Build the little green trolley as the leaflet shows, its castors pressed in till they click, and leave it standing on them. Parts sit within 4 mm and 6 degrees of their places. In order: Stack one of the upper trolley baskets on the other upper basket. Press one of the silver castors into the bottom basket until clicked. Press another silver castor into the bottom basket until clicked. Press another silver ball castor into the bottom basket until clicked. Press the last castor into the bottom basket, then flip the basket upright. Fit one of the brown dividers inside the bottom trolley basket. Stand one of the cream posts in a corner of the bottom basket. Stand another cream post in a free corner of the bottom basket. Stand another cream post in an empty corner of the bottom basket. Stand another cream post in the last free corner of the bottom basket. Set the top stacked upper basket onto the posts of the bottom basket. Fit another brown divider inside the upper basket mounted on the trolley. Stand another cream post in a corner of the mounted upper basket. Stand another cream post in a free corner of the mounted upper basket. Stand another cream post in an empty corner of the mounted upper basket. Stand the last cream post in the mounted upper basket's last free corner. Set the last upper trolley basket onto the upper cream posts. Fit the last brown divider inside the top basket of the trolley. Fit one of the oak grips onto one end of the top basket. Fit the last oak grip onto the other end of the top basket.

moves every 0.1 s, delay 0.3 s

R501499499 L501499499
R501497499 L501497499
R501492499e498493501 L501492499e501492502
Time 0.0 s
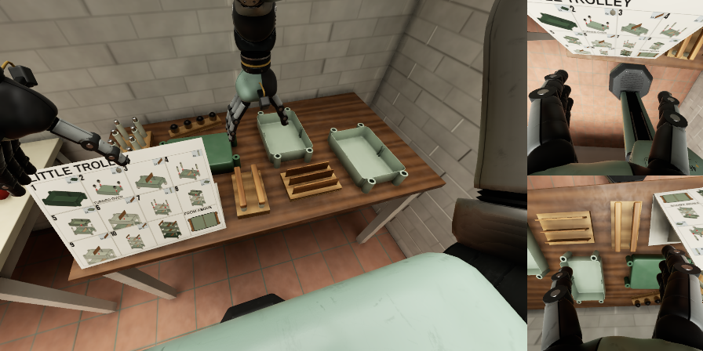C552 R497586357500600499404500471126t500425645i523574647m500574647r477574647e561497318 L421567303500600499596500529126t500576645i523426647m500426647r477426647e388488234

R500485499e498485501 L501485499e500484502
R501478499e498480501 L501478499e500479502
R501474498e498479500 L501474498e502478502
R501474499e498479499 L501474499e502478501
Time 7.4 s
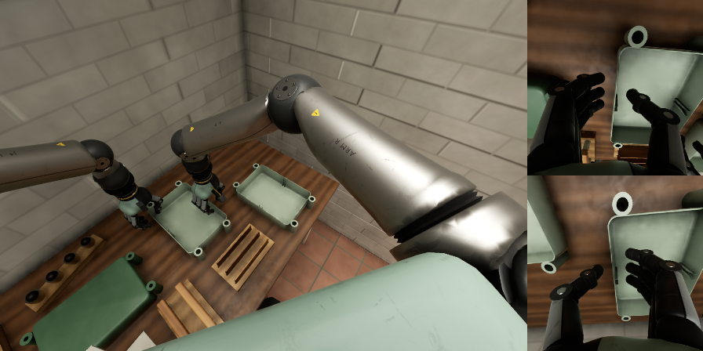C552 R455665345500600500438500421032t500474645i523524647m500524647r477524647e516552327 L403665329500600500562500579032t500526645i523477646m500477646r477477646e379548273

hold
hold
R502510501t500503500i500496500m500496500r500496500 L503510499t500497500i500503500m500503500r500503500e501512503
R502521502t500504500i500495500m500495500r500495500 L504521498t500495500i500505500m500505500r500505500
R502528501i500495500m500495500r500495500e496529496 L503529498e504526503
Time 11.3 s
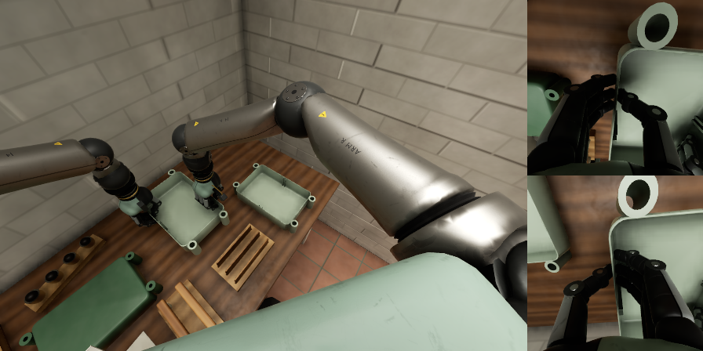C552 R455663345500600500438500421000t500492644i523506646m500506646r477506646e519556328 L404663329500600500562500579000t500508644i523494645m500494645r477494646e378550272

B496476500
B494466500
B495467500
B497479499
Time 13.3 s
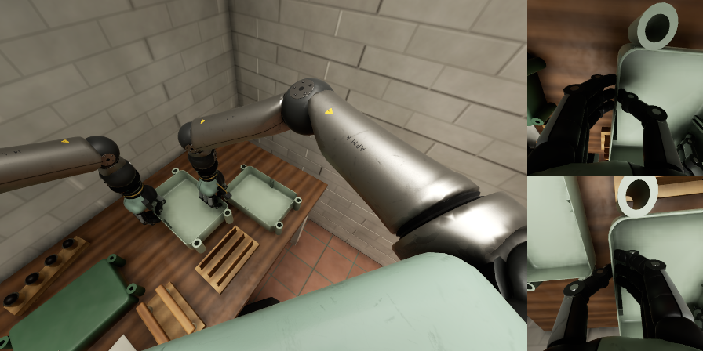C552 R462663348500600500438500421000t500492644i523506646m500506646r477506646e528554332 L411663331500600500562500579000t500508644i523494645m500494645r477494646e383550276

R543494514e533491507 L543494513
R543495514t500536471e532491505 L543494513
R543494515501499499500e531492503 L542493513501499500500
R544494515e533494502 L543494513
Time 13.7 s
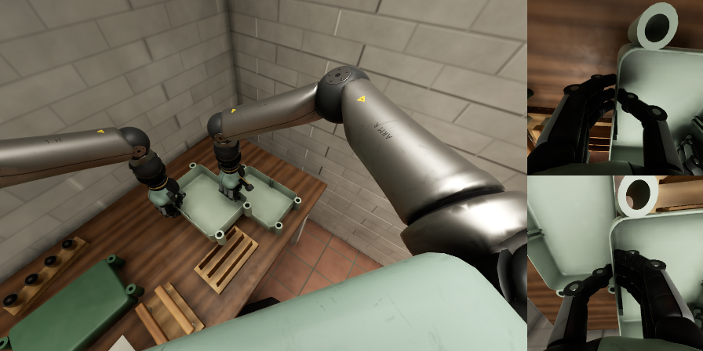C553 R480661354499600500439499421000t500492644i523506646m500506646r477506646e544551336 L429661337500600500561501579000t500508644i523494645m500494645r477494646e393551286

R542494514e530495500 L542494513t500464472r500522488
R543495515e530493499 L543494513
R542495514 L541494513
R539494514500499499500 L539494513500499499500
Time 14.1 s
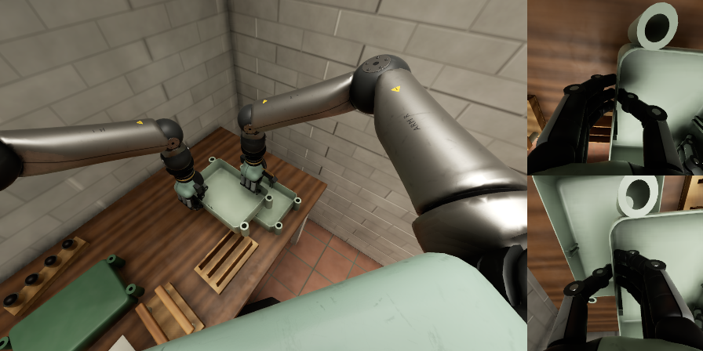C553 R498660361500600500440500420000t500492644i523506646m500506646r477506646e559548337 L447659343499600500560500580000t500508644i523494645m500494645r477494646e407552294

R531495510 L531495510
R523495507 L522495506
R512496503 L512496502
R503497500 L503497500
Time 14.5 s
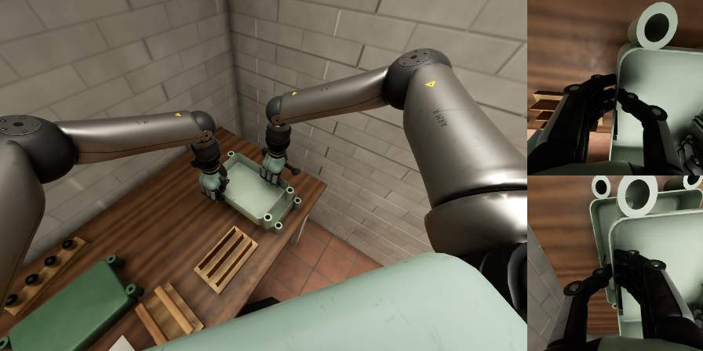C553 R516658368500600500440500420000t500492644i523506646m500506646r477506646e571545335 L465658350500600499560501580000t500508644i523494645m500494645r477494646e422554300

hold
hold
hold
hold
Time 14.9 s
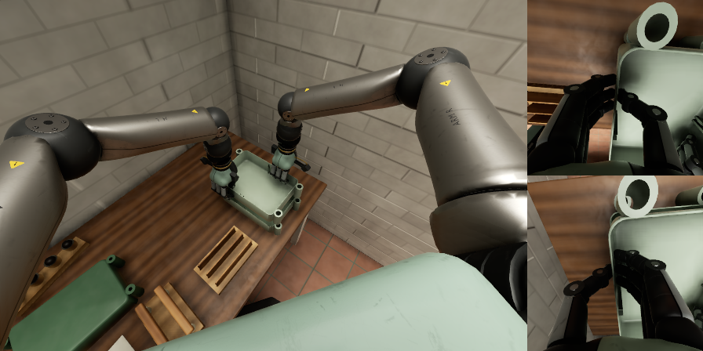C553 R520658370500600500440500420000t500492644i523506646m500506646r477506646e573545335 L469657351500600500560501580000t500508644i523494645m500494645r477494646e425554300

L499498498
R499498498
L498498498
R499498498
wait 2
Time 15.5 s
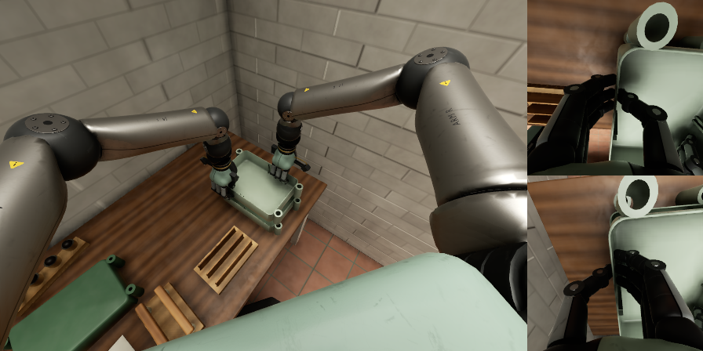C553 R520658369500600500440500420000t500492644i523506646m500506646r477506646e573545335 L469657351500600500560500580000t500508644i523494645m500494645r477494646e425554300

R500506499 L500505498501500500500
R500513499 L500513498
R500515499 L499515499
R500512500 L499511500
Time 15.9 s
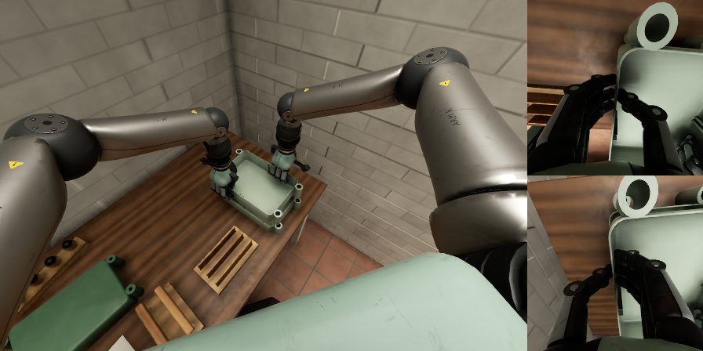C553 R520660370500600500440500420000t500492644i523506646m500506646r477506646e573546335 L469660351500600500560500580000t500508644i523494645m500494645r477494646e425555301

R500508499 L500508498
R500506498 L499506498
R499503498 L499503498
R499502499 L499501498
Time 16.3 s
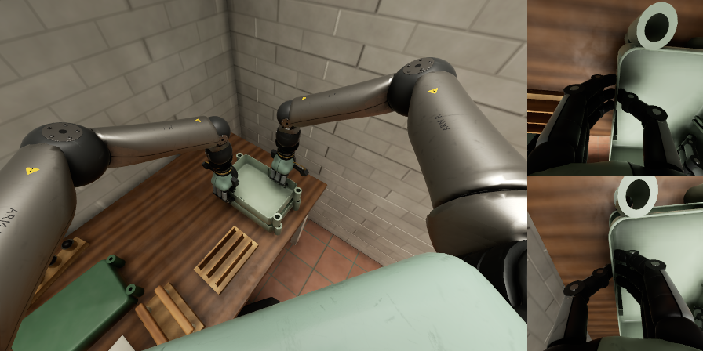C553 R520665370500600500440500420000t500492644i523506646m500506646r477506646e572550335 L469665351500600500560500580000t500508644i523494645m500494645r477494646e426559300

hold
hold
L499500499t500471481i500516492m500516492r500517491
L499499499t500489495i500506498m500506498r500506498
